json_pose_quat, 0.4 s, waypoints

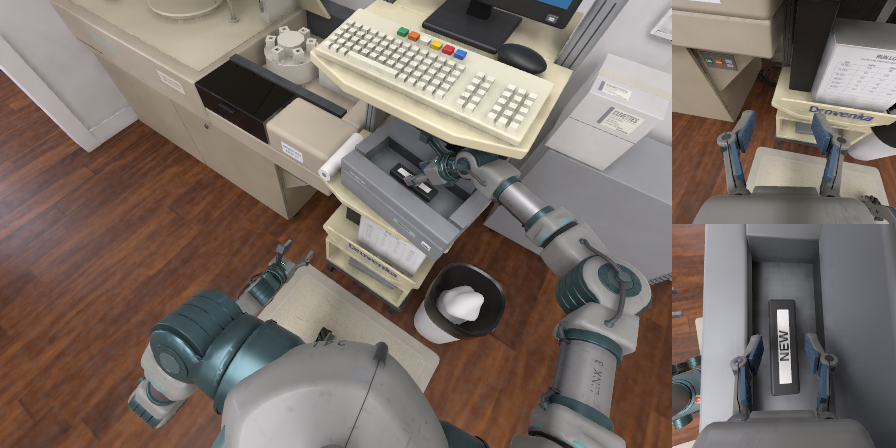R 618 81 1002, 28 52 -81, 94 -31 13, 54. L 355 334 741, 91 0 -41, 0 -100 1, 72. Base. Camera 27 34 1685, 44 22 -87, 47 -88 1
{"right": {"position": [0.618, 0.081, 1.002], "rotation": [0.131, -0.759, -0.572, -0.283], "gripper": 0.054}, "left": {"position": [0.355, 0.334, 0.741], "rotation": [0.002, 0.840, 0.004, 0.543], "gripper": 0.072}, "base": [0.000, 0.000, 0.000]}

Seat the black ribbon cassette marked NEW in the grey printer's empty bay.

{"right": {"position": [0.569, 0.074, 1.036], "rotation": [0.153, -0.747, -0.566, -0.315]}}
